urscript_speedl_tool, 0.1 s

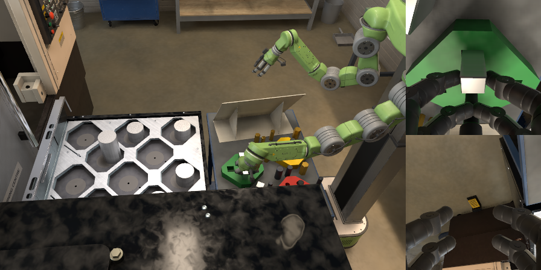R 327 1087 1506, -49 86 13, -27 0 -96, 41, tips 18 -28 146, 18 29 146, -18 28 146, -18 -28 146. L 221 1220 917, -3 93 38, -100 0 -8, 19, tips 19 17 146, 18 -18 146, -18 -5 142, -18 6 142. Base. Camera 1302, 2 73 68, 100 -2 0

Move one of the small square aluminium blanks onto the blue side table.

speedl(in_tool([0.000, 0.000, 0.000, 0.00, 0.00, 0.00]), a=5) # right
rq_move(173) # right
set_thumb([0.000, 0.000, 0.000]) # right
set_index([0.000, 0.000, 0.000]) # right
set_middle([0.000, 0.000, 0.000]) # right
set_ring([0.000, 0.000, 0.000]) # right
speedl(in_tool([-0.062, -0.008, -0.172, 0.00, 0.00, 0.00]), a=5) # left
rq_move(247) # left
set_thumb([0.000, 0.000, 0.000]) # left
set_index([0.000, 0.000, 0.000]) # left
set_middle([0.000, 0.000, 0.000]) # left
set_ring([0.000, 0.000, 0.000]) # left
set_base([0.000, 0.000, 0.00])
